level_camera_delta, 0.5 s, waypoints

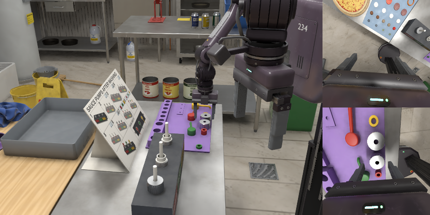R 182 732 1409, 0 100 0, 99 0 -16, 67. L 164 304 547, 0 100 0, -29 0 96, 110. Base. Camera 1601, -1 44 90, 100 2 0

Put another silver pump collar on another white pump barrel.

R503541499 L500500500500500500500 B500500500
